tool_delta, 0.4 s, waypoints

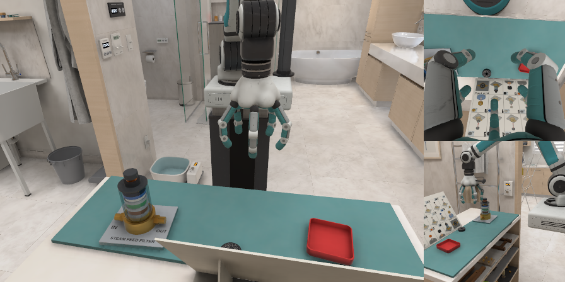R 85 289 563, 0 100 0, 44 0 -90, 107, tips 0 -66 147, 57 -18 147, 35 48 147, -35 48 147, -57 -18 147. Base. Camera 553, -2 46 89, 100 4 0

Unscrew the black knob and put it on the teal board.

R406461486500500551478t500513500i488504500m493491500r506491500l512504500
